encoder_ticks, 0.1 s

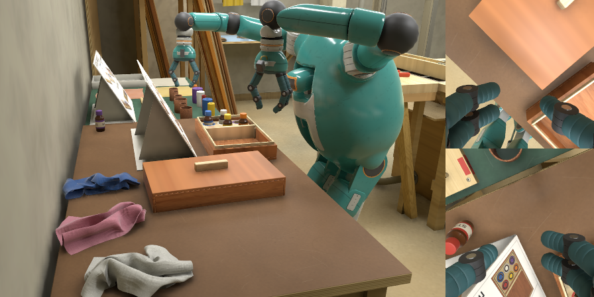R joints 98 73 -70 93 103 -87 -118, 523 -262 158, 4 11 -99, -94 33 0, 40, tips 0 -29 146, 12 27 146, -12 28 147. L joints 102 99 -69 118 -69 94 0, 385 339 211, 1 -1 -100, 72 -70 1, 37, tips 0 28 146, 12 -26 147, -12 -26 147. Torso joints 454. Base. Camera 779 1414 502, -22 -91 -34, -97 24 0
3163,2883,1249,3107,3218,1054,701,40,0,-29,146,12,27,146,-12,28,147,3207,3171,1264,3393,1260,3119,2053,37,0,28,146,12,-26,147,-12,-26,147,454,0,0,2048

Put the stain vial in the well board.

3158,2838,1251,3003,3206,1046,598,40,0,-29,146,12,27,146,-12,28,147,3207,3171,1264,3393,1260,3120,2052,37,0,28,146,12,-26,146,-12,-26,147,454,0,0,2048
